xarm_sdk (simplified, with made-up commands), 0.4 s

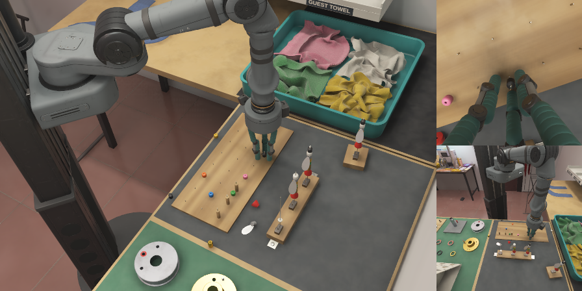R 507 -146 822, 0 0 -100, 49 87 0, 24. Base. Camera 185 -996 1908, 14 64 -75, 95 -31 -9
arm.set_servo_cartesian([507.1, -146.5, 822.4, -180.0, -0.1, 150.7])
arm.set_gripper_position(161)
base.move(0.0, 0.0, 0.0)

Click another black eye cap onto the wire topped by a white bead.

arm.set_servo_cartesian([508.0, -146.3, 822.4, -179.9, -0.1, 150.8])
arm.set_gripper_position(2)
base.move(0.1, 0.0, 0.0)
